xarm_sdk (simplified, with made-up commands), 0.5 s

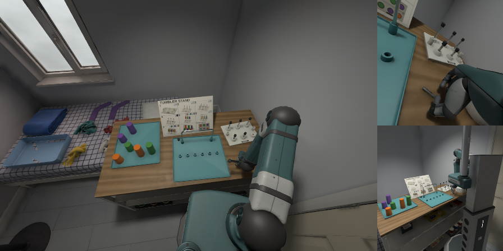R 471 -79 27, 1 4 -100, 96 -28 0, 14, tips 17 26 106, 18 65 107, 6 44 73. Base. Camera 13 188 959, 60 12 -79, 20 -98 0
arm.set_servo_cartesian([470.7, -79.2, 26.5, -180.0, -2.2, 73.8])
arm.set_gripper_position(121)
arm.move_thumb(16.9, 25.6, 105.8)
arm.move_index(17.7, 65.0, 107.3)
arm.move_middle(6.1, 43.7, 73.0)
base.move(0.0, 0.0, 0.0)

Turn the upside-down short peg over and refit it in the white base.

arm.set_servo_cartesian([468.8, -78.2, -4.8, -180.0, -2.1, 73.7])
arm.set_gripper_position(115)
arm.move_thumb(17.9, 27.0, 106.7)
arm.move_index(17.7, 66.9, 108.2)
arm.move_middle(6.1, 43.7, 74.7)
